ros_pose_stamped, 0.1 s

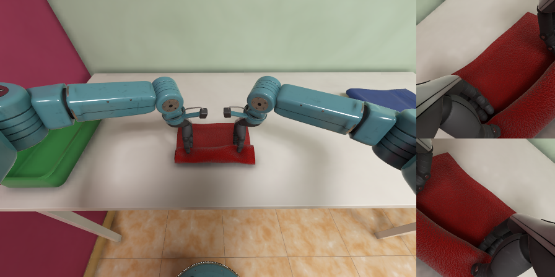R 521 -105 833, -44 9 -90, 90 0 -44, 19, tips 15 30 124, 21 63 125, 4 64 125. L 519 67 833, -43 -8 -90, -90 0 43, 19, tips 15 -29 125, 21 -64 126, 4 -63 126. Base. Head 0 50. Camera 172 0 1292, 64 0 -77, 0 -100 0
right_pose: {position: {x: 0.5206, y: -0.1048, z: 0.8331}, orientation: {x: -0.694, y: -0.683, z: 0.129, w: 0.188}}
right_gripper: {position: 0.0187}
right_thumb: {thumb_x: 0.0149, thumb_y: 0.0296, thumb_z: 0.1241}
right_index: {index_x: 0.0211, index_y: 0.0630, index_z: 0.1253}
right_middle: {middle_x: 0.0041, middle_y: 0.0636, middle_z: 0.1250}
left_pose: {position: {x: 0.5191, y: 0.0675, z: 0.8326}, orientation: {x: 0.697, y: -0.681, z: -0.129, w: 0.186}}
left_gripper: {position: 0.0190}
left_thumb: {thumb_x: 0.0150, thumb_y: -0.0292, thumb_z: 0.1248}
left_index: {index_x: 0.0214, index_y: -0.0636, index_z: 0.1258}
left_middle: {middle_x: 0.0043, middle_y: -0.0629, middle_z: 0.1256}
base: {forward: 0.0000, left: 0.0000, turn_left: 0.000}
head: {pan: -0.002, tilt: 0.872}

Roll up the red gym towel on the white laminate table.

right_pose: {position: {x: 0.5258, y: -0.1048, z: 0.8336}, orientation: {x: -0.699, y: -0.690, z: 0.102, w: 0.161}}
right_gripper: {position: 0.0209}
right_thumb: {thumb_x: 0.0147, thumb_y: 0.0290, thumb_z: 0.1238}
right_index: {index_x: 0.0211, index_y: 0.0650, index_z: 0.1253}
right_middle: {middle_x: 0.0041, middle_y: 0.0641, middle_z: 0.1249}
left_pose: {position: {x: 0.5243, y: 0.0674, z: 0.8331}, orientation: {x: 0.701, y: -0.688, z: -0.101, w: 0.159}}
left_gripper: {position: 0.0220}
left_thumb: {thumb_x: 0.0145, thumb_y: -0.0276, thumb_z: 0.1244}
left_index: {index_x: 0.0216, index_y: -0.0641, index_z: 0.1258}
left_middle: {middle_x: 0.0043, middle_y: -0.0649, middle_z: 0.1256}
base: {forward: 0.0001, left: 0.0000, turn_left: 0.000}
